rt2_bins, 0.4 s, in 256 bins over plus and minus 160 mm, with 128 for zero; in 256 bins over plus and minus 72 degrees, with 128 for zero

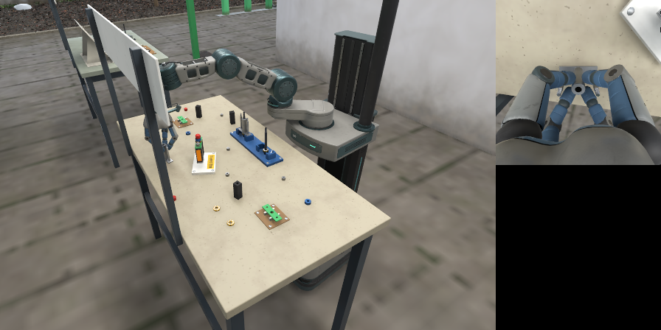R 679 -256 63, 0 0 -100, 64 77 0, 19, tips 0 -19 158, 21 0 157, 0 18 159, -19 0 158. Base. Camera 1042 828 732, -48 -66 -58, -80 60 -2

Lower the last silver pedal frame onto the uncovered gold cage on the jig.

0 128 128 128 128 128 128 247 128 131 126 122 128 125 128 122 124 135 128 124 128 128 128
